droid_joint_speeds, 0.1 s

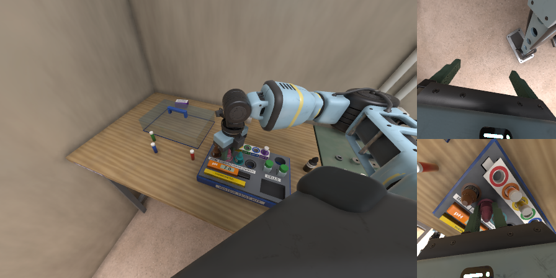R joints 111 57 -85 119 85 -90 -128, 449 -256 858, 0 1 -100, 18 -98 0, 27. L joints -16 8 -5 66 -55 0 -157, 1 290 350, 33 -2 -94, -63 -75 -21, 110. Torso joints 366. Base. Camera 199 -39 1269, 62 -33 -71, -48 -88 0

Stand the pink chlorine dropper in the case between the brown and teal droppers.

[0.00, 0.00, 0.00, 0.00, 0.00, 0.00, 0.00, 0.63, 0.00, 0.00, 0.00, 0.00, 0.00, 0.00, 0.00, 0.00, 0.000, 0.000, 0.000, 0.00]
